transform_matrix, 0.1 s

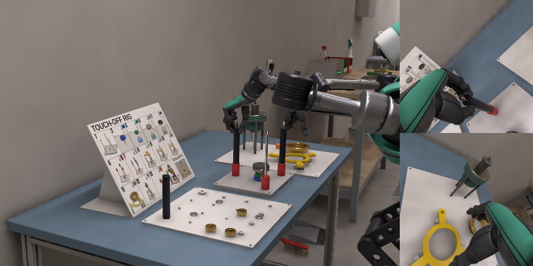R 488 -262 137, 0 0 -100, 83 -56 0, 96, tips 15 -12 123, 21 106 124, 4 106 125, -13 107 122, -28 104 102. L 616 6 179, 0 -1 -100, -99 16 0, 14, tips 14 -32 124, 23 -61 125, 6 -60 125, -11 -43 56, -22 -42 50. Base. Camera -87 1592 587, 46 -86 -24, -88 -47 1
right matrix: 0.556 0.831 -0.003 0.488 0.831 -0.556 -0.005 -0.262 -0.006 0.000 -1.000 0.137; gripper: 0.096; thumb: 0.015 -0.012 0.123; index: 0.021 0.106 0.124; middle: 0.004 0.106 0.125; ring: -0.013 0.107 0.122; little: -0.028 0.104 0.102
left matrix: -0.165 -0.986 0.002 0.616 -0.986 0.165 -0.005 0.006 0.005 -0.003 -1.000 0.179; gripper: 0.014; thumb: 0.014 -0.032 0.124; index: 0.023 -0.061 0.125; middle: 0.006 -0.060 0.125; ring: -0.011 -0.043 0.056; little: -0.022 -0.042 0.050
base: 0.000 0.000 0.000

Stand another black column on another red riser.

right matrix: 0.555 0.832 -0.002 0.487 0.832 -0.555 -0.005 -0.263 -0.005 0.001 -1.000 0.137
left matrix: -0.165 -0.986 0.004 0.615 -0.986 0.165 -0.005 0.006 0.005 -0.005 -1.000 0.180; gripper: 0.000; thumb: 0.016 -0.045 0.120; index: 0.022 -0.053 0.123; middle: 0.006 -0.056 0.124; little: -0.021 -0.042 0.050
